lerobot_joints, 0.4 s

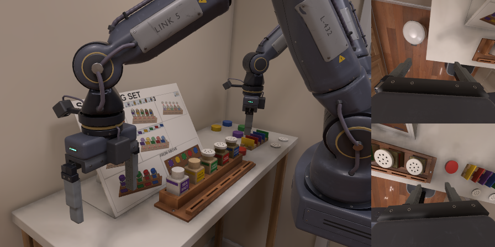R joints -18 29 3 118 -30 44 27, 375 -103 127, 0 1 -100, 29 -96 0, 60. L joints 8 28 -42 87 5 57 -46, 398 515 158, 0 0 -100, 0 -100 0, 110. Torso joints 578. Base. Camera 59 808 427, 51 -81 -29, -84 -54 3
{"right_j1.pos": -17.5, "right_j2.pos": 29.0, "right_j3.pos": 3.2, "right_j4.pos": 118.2, "right_j5.pos": -29.8, "right_j6.pos": 43.7, "right_j7.pos": 27.3, "right_grip.pos": 55, "left_j1.pos": 8.5, "left_j2.pos": 27.8, "left_j3.pos": -41.5, "left_j4.pos": 87.3, "left_j5.pos": 4.5, "left_j6.pos": 56.9, "left_j7.pos": -46.3, "left_grip.pos": 100, "t1.pos": 578.4, "forward.pos": 0.0, "left.pos": 0.0, "turn_left.pos": 0.0}

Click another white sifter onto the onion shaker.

{"right_j1.pos": -4.6, "right_j2.pos": 21.9, "right_j3.pos": -1.3, "right_j4.pos": 125.7, "right_j5.pos": -32.6, "right_j6.pos": 38.1, "right_j7.pos": 13.6, "right_grip.pos": 55, "left_j1.pos": 8.4, "left_j2.pos": 27.7, "left_j3.pos": -41.5, "left_j4.pos": 87.3, "left_j5.pos": 4.5, "left_j6.pos": 56.8, "left_j7.pos": -46.2, "left_grip.pos": 100, "t1.pos": 578.4, "forward.pos": 0.2, "left.pos": -0.1, "turn_left.pos": 0.0}
